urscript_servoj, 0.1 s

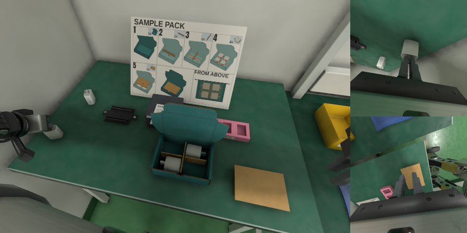R joints 52 67 -54 129 -101 99 -33, 334 -260 184, 0 0 -100, -100 0 0, 19. L joints 96 110 -134 116 -152 36 71, 303 531 65, 50 28 -82, -49 87 0, 6. Torso joints 449. Base. Head 17 52. Camera 112 22 536, 59 18 -78, 30 -96 0
servoj([0.9142, 1.1621, -0.9499, 2.2524, -1.7598, 1.7273, -0.5757]) # right
rq_move(211) # right
servoj([1.6717, 1.9200, -2.3417, 2.0188, -2.6476, 0.6362, 1.2440]) # left
rq_move(241) # left
set_torso([0.449])
set_base([0.000, 0.000, 0.0000])
set_head([0.2996, 0.8993])

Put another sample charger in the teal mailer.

servoj([0.9135, 1.1637, -0.9496, 2.2531, -1.7596, 1.7261, -0.5763]) # right
servoj([1.6500, 1.9364, -2.2933, 2.0427, -2.6133, 0.6556, 1.2100]) # left
